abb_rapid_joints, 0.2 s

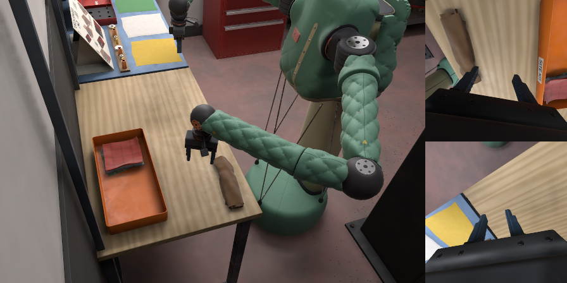R joints 87 67 -87 128 -91 91 -103, 599 -306 1063, 0 0 -100, 26 96 0, 40. L joints 80 64 -86 116 84 -85 -63, 684 330 997, 1 -4 -100, 90 -43 3, 75. Torso joints 731. Base. Camera 966 1176 2011, -25 -65 -72, -95 31 5
T_ROB_R: MoveAbsJ [86.8,66.8,-87.0,128.1,-91.3,90.7,-103.5], vmax, fine, tool0;
T_ROB_R: g_MoveTo 40.2;
T_ROB_L: MoveAbsJ [80.1,63.7,-86.0,116.2,84.3,-85.0,-63.0], vmax, fine, tool0;
T_ROB_L: g_MoveTo 74.5;
Set_torso [731.5];
Set_base [0.0,0.0,0.0];

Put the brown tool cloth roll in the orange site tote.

T_ROB_L: MoveAbsJ [80.1,66.7,-87.7,120.1,83.6,-84.6,-52.9], vmax, fine, tool0;
